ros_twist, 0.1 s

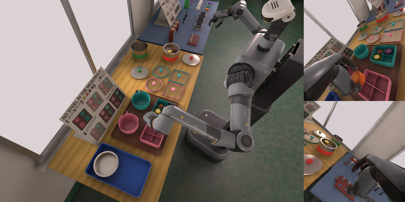R 468 -419 236, 24 8 -97, 91 34 25, 26, tips 17 17 123, 26 76 125, 6 43 74, -13 41 66. L 309 596 203, 1 0 -100, -95 31 -1, 20, tips 17 -21 124, 26 -69 125, 6 -45 64, -14 -43 56. Base. Camera 59 906 1026, 35 -43 -83, -78 -62 -1

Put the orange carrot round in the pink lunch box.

right_twist: {linear: {x: 0.000, y: 0.000, z: 0.000}, angular: {x: 0.00, y: 0.00, z: 0.00}}
right_gripper: {position: 0.026}
right_thumb: {thumb_x: 0.000, thumb_y: 0.000, thumb_z: 0.000}
right_index: {index_x: 0.000, index_y: 0.000, index_z: 0.000}
right_middle: {middle_x: 0.000, middle_y: 0.000, middle_z: 0.000}
right_ring: {ring_x: 0.000, ring_y: 0.000, ring_z: 0.000}
left_twist: {linear: {x: -0.020, y: -0.038, z: -0.127}, angular: {x: -0.16, y: 0.27, z: 0.00}}
left_gripper: {position: 0.005}
left_thumb: {thumb_x: 0.000, thumb_y: 0.000, thumb_z: 0.000}
left_index: {index_x: 0.000, index_y: 0.000, index_z: 0.000}
left_middle: {middle_x: 0.000, middle_y: 0.000, middle_z: 0.000}
left_ring: {ring_x: 0.000, ring_y: 0.000, ring_z: 0.000}
cmd_vel: {linear: {x: 0.000, y: 0.000}, angular: {z: 0.00}}
